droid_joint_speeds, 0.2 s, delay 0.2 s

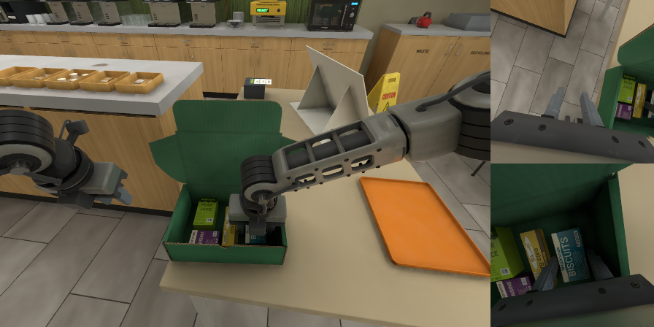R joints 96 15 -117 105 -103 65 96, 408 -24 801, 19 0 -98, -3 -100 0, 55. L joints 118 69 -124 129 -107 66 61, 412 267 904, 38 -2 -93, -3 -100 0, 32. Torso joints 356. Base. Head 0 40. Camera 125 0 1239, 77 0 -64, 0 -100 0

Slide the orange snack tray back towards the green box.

[0.45, 0.58, 0.12, 0.48, 0.39, 0.17, -0.27, 0.53, -0.02, -0.02, -0.01, -0.01, -0.02, -0.01, 0.02, 0.71, 0.007, 0.000, 0.000, 0.00, 0.00, 0.00]
